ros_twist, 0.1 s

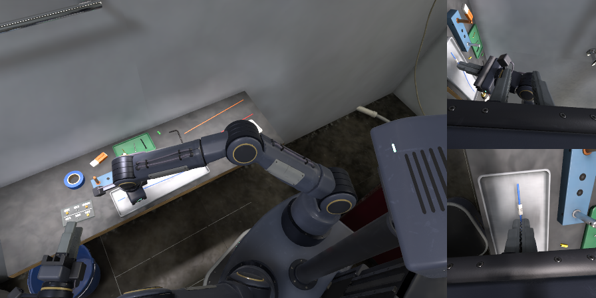R 532 194 39, 18 -3 -98, 95 -26 18, 1. L 470 379 229, 68 -73 -5, 5 -1 100, 30. Base. Camera 106 310 966, 31 -41 -86, -73 -68 7

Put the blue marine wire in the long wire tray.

right_twist: {linear: {x: 0.000, y: 0.000, z: 0.000}, angular: {x: 0.00, y: 0.00, z: 0.00}}
right_gripper: {position: 0.003}
left_twist: {linear: {x: 0.000, y: 0.000, z: 0.000}, angular: {x: 0.00, y: 0.00, z: 0.00}}
left_gripper: {position: 0.030}
cmd_vel: {linear: {x: 0.000, y: 0.000}, angular: {z: 0.00}}
